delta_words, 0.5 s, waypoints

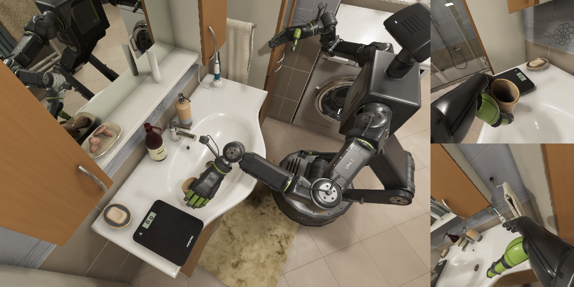R 294 608 953, -62 40 -68, -71 11 70, 96, tips 15 -12 123, 21 106 124, 4 106 125, -13 107 122, -28 104 102. L -92 774 319, -43 90 6, 46 17 87, 62, tips 15 -9 125, 21 -84 125, 4 -88 125, -13 -89 122, -28 -82 109. Camera 884, -1 83 56, 100 2 0

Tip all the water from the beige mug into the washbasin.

R right 0 tipaway 0 L right 46 down 6 away 77 tipnear 15 cw 9 tipright 14 close 15t501464493i500519498m500510499r500505500l500501500
